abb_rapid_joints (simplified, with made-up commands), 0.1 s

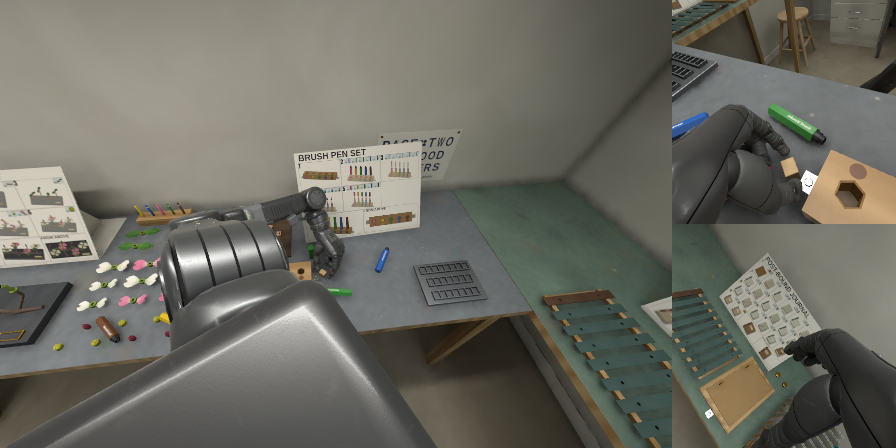R joints -7 119 22 99 109 -63 21, 442 -411 481, 0 0 -100, 100 0 0, 96, tips 15 -12 123, 21 106 124, 4 106 125, -13 107 122, -28 104 102. L joints -19 54 7 88 98 -88 -70, 209 403 24, -39 -17 -91, -40 92 0, 16, tips 15 -26 124, 15 -70 126, 6 -43 74, -10 -40 66, -21 -40 60. Torso joints 381. Base. Head 57 48. Camera 33 66 671, 37 55 -75, 83 -55 0
T_ROB_R: MoveAbsJ [-7.1,119.3,22.1,98.8,108.5,-62.5,21.0], v10, fine, tool0;
T_ROB_R: g_MoveTo 96.0;
T_ROB_R: Set_thumb [14.9,-12.0,123.1];
T_ROB_R: Set_index [21.1,105.6,124.2];
T_ROB_R: Set_middle [3.9,106.3,125.3];
T_ROB_R: Set_ring [-12.5,106.7,121.6];
T_ROB_R: Set_little [-28.2,104.4,102.2];
T_ROB_L: MoveAbsJ [-18.6,54.3,7.5,88.4,98.3,-88.2,-69.9], v10, fine, tool0;
T_ROB_L: g_MoveTo 15.9;
T_ROB_L: Set_thumb [14.9,-25.6,124.0];
T_ROB_L: Set_index [15.5,-69.6,126.1];
T_ROB_L: Set_middle [6.1,-43.4,73.9];
T_ROB_L: Set_ring [-9.8,-40.3,65.9];
T_ROB_L: Set_little [-21.2,-39.6,59.7];
Set_torso [380.7];
Set_base [0.0,0.0,0.0];
Set_head [56.6,48.4];

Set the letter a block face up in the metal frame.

T_ROB_L: MoveAbsJ [-18.5,53.9,7.1,88.0,98.0,-88.0,-70.3], v30, fine, tool0;
T_ROB_L: Set_thumb [14.8,-25.7,124.0];
T_ROB_L: Set_index [15.7,-69.8,126.1];
T_ROB_L: Set_ring [-9.8,-40.3,65.2];
T_ROB_L: Set_little [-21.0,-39.6,59.8];
Set_base [0.0,-0.1,0.0];
